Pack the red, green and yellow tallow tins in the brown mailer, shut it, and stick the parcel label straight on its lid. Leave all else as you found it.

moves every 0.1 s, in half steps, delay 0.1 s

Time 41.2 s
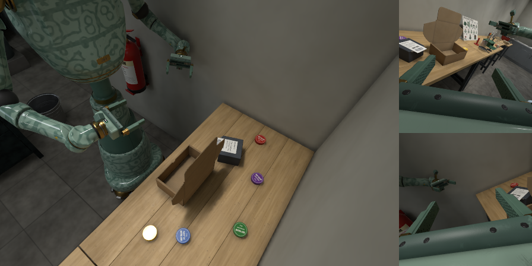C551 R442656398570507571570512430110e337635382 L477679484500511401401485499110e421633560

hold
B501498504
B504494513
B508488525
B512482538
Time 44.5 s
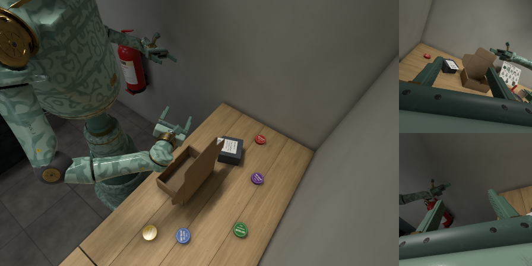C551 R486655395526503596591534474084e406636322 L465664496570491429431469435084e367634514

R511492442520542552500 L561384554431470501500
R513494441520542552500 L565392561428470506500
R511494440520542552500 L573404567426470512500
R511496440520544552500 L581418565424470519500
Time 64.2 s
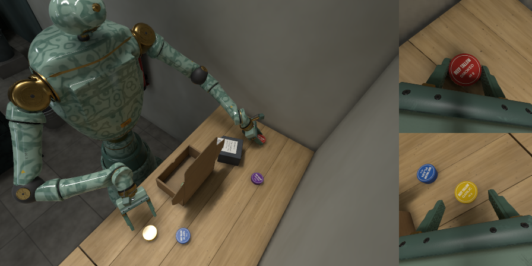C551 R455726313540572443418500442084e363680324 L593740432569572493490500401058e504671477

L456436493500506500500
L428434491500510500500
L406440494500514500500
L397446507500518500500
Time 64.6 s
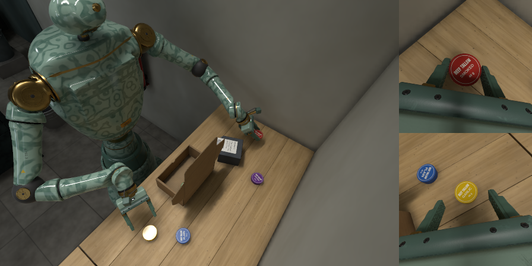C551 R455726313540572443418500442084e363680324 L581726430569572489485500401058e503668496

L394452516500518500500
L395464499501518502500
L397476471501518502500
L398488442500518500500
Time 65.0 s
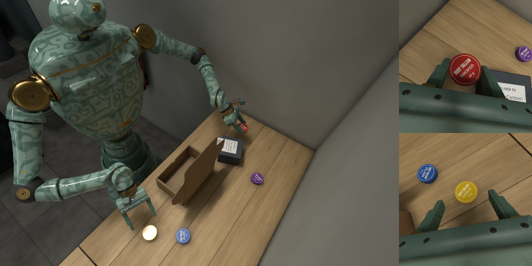C551 R455726313540572443418500442084e363680324 L562717431567572481473500404058e500664508

L399496425500518500500
L399500416500518500500
L400500416500518500500
L400500416500518500500
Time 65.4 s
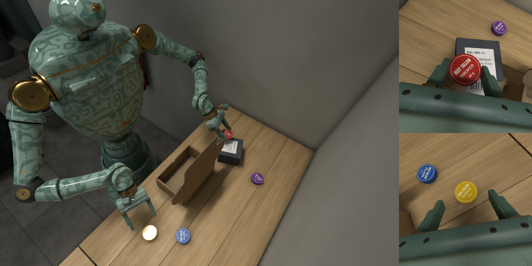C551 R455726313540572443418500442084e363680324 L540716416564572473460500408058e499670503

L400498416500518500500
L401498418500518500500
L401498418498518501500
L404498421498516501500
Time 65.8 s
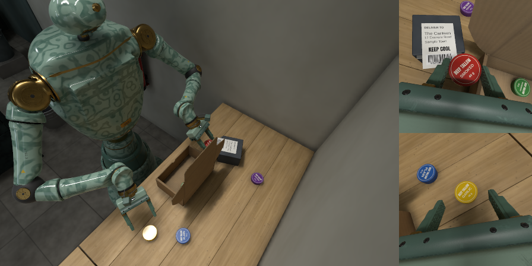C551 R455726313540572443418500442084e363680324 L519716398560572465449501414058e495680489

L410498425501516502500
L432498444501512502500
L458500465500508500500
L479500486
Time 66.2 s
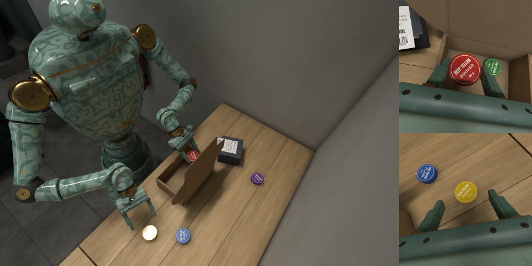C551 R455726313540572443418500442084e363680324 L500716382555572458440500420058e489687474

L492498496498502501500
hold
hold
R503508495 L509518495503500501500
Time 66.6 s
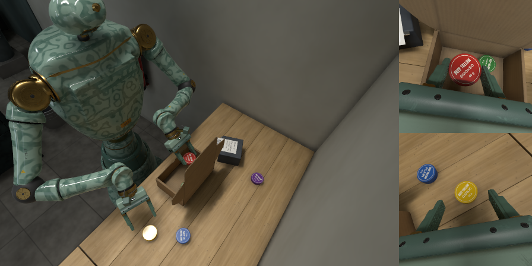C551 R455726313540572443418500442084e363680324 L497716380554572457438500422058e488688472

R507520489 L520540490506500505500
R514530483501500502500 L532562482507500508500
R517536480 L537576476507500510500
R514536479 L537578476507500510500
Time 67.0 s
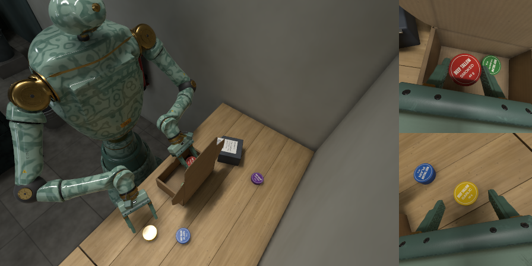C551 R457730311540572443418500442084e365680324 L502724378552575459438500422058e489687470

R513532481 L531568480505500509500
R510524484 L519548488
R508518487 L508526493501500502500
R506512492 L503510497
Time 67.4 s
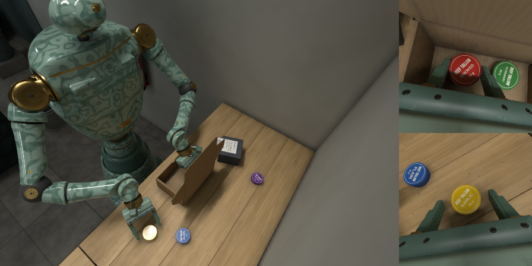C551 R460737306540572443418500442084e368681325 L508739373547580463438500421058e490686465

R505508494500500500469 L500504500500500500510
hold
hold
hold
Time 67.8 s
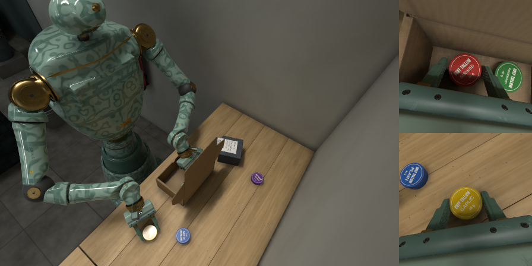C551 R461739305540572443418500442058e370681325 L509740373547580463438500421068e489686465

R498498501500500500491 L498496501
R497488503 L495488504
R495472506 L490478509
R497448516500498500500 L480454517499500498500
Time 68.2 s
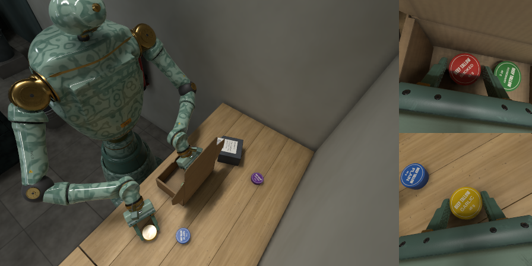C551 R461738305540572444418500442058e369681325 L508739373547580463438500421068e489686465

R498426528500496500500 L470430524497500497532
R504414545500492500500 L465414530496504495500
R511414562500486500500 L471406534496508495500
R524432576500484500500 L496402535499518496500
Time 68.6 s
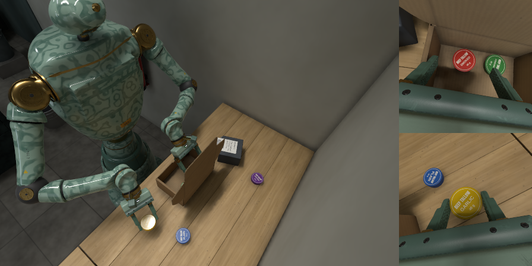C551 R461722313543572446421500438058e367679323 L502723379549578460437500423100e490686470

R536452589500484500500 L523404533504530499500
R550474600500482500500 L544406533507538502500
R558492606500482500500 L556408531508544506500
R559498607499482498500 L563416522508546506500
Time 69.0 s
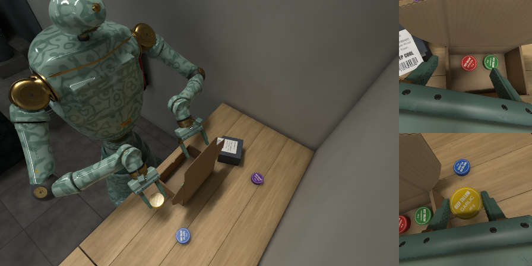C551 R469714332549572452430500428058e375682327 L508703386538579452421502439100e500676480

R559498607499482498500 L567426513508544506500
R555498604500482500500 L566448498506538506500
R551498595500484500500 L558472486504532505500
R537498570502488499500 L538488486503520501500
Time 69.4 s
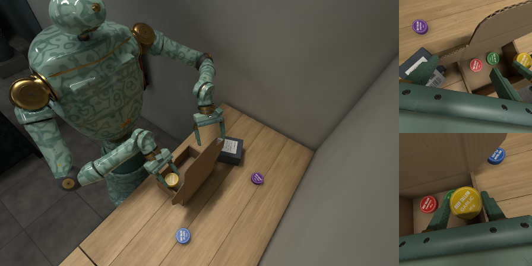C551 R483714358555572458441499419058e393687341 L523690387517583448405500469100e510659486

R522498543502492499500 L517496493502508499500
R508498520
R502498506 L500498500
hold
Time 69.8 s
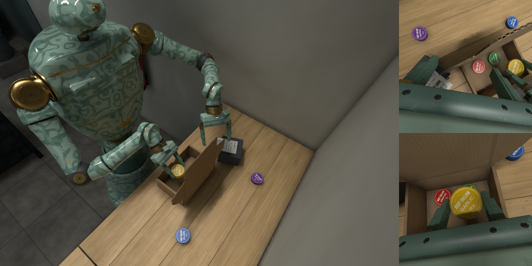C551 R486713363557572461444500417058e396688344 L525689386515584448404500472100e510659485

hold
R508514493
R519534486
R529554478501500502500
R533568473503500503500
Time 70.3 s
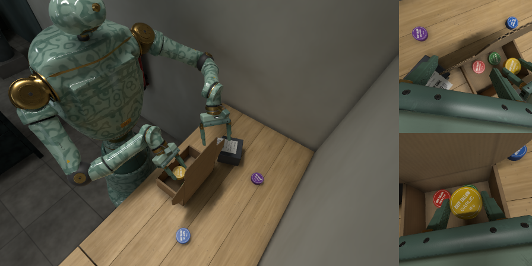C551 R488717362557572461444500417058e397687343 L525689386515584448404500472100e510659485

R533566473
R527558479503498501500
R517540486
R508522493
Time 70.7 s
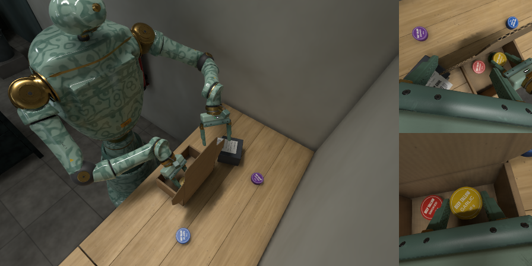C551 R495731357555574462444500417058e401685343 L525689386515584448404500472100e510659485

R501508497
R500502500500500500510
hold
hold
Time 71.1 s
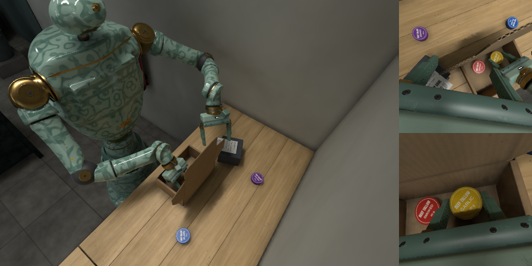C551 R497734355556574462444500417064e402685344 L525689386515584448404500472100e510659485

hold
R499498503
R493488504
R488474508499500498500
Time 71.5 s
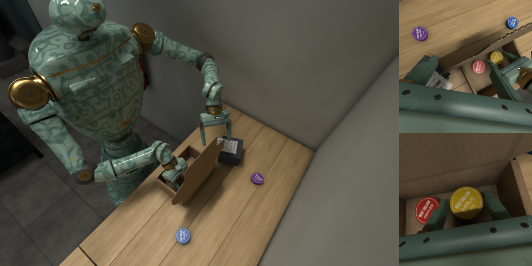C551 R496733356555574463444500417068e401685343 L525689386515584448404500472100e510659485

R474452518497500497500
R464430526496500495532
R460414519496494495500
R459406504497484499500
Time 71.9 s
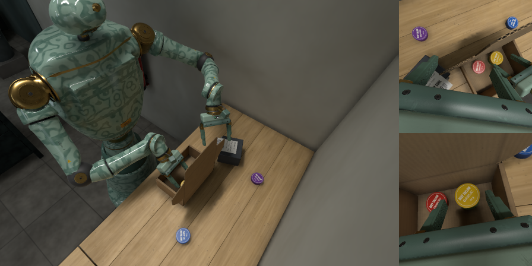C551 R490722360558572462445500417089e398686342 L525689386515584448404500472100e510659485

R469404476500472506500
R482404449502462512500
R488406435505456515500
R491408432505454517500
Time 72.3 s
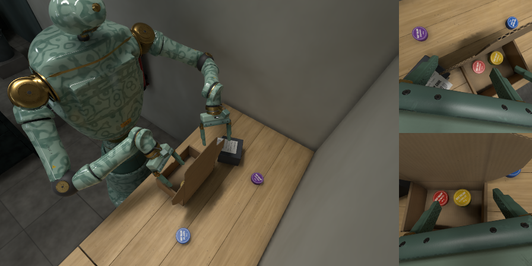C551 R484702353561575476465498406100e392679330 L525689386515584448404500472100e510659485

R506426431505456517500
R521446433507458515500
R528470447505468509500
R525486465504480505500
